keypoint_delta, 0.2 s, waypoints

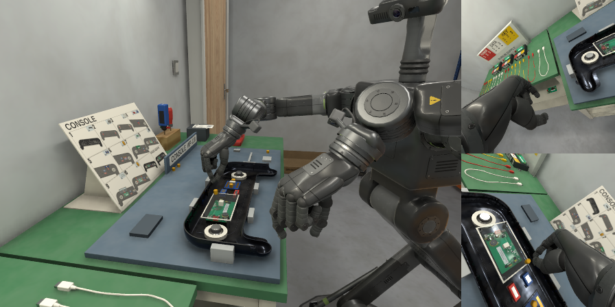R -44 331 748, 0 100 -1, -94 0 -34, 0, tips 14 42 123, 18 54 125, 7 44 67, -10 41 60, -22 40 54. L 114 261 381, 0 100 0, 99 0 12, 24, tips 15 -19 124, 15 -74 125, 6 -43 74, -10 -40 66, -21 -39 59. Base. Camera 428, 0 32 95, 100 -1 0

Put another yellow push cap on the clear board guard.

R500500499500500501500500501t501503499i500497499m500500500r500500499l501500499 L500500500504501501495500499t500501500i499500500m500500500r500500499l500499499 B500498495
